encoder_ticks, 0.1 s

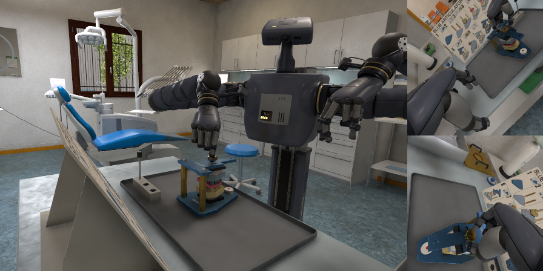R joints 83 30 -74 112 63 -76 44, 506 -2 143, 1 1 -100, 79 61 1, 12, tips 16 28 124, 16 64 126, 7 45 69, -10 41 63, -22 41 56. L joints 91 86 -62 133 98 -76 20, 390 279 227, 0 0 -100, -87 50 0, 68, tips 15 -5 125, 24 -88 125, 6 -88 126, -10 -40 66, -22 -39 59. Torso joints 654. Camera 1030 390 330, -76 -61 -20, -63 77 3
2995,2389,1204,3324,2770,1181,2548,12,16,28,124,16,64,126,7,45,69,-10,41,63,-22,41,56,3086,3027,1345,3558,3166,1178,2273,68,15,-5,125,24,-88,125,6,-88,126,-10,-40,66,-22,-39,59,654

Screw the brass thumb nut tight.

2995,2388,1204,3324,2770,1181,2549,17,16,24,124,16,68,126,7,45,68,-10,41,63,-21,41,56,3086,3027,1345,3557,3166,1178,2273,68,15,-5,125,24,-88,125,6,-89,126,-10,-40,66,-21,-39,59,654
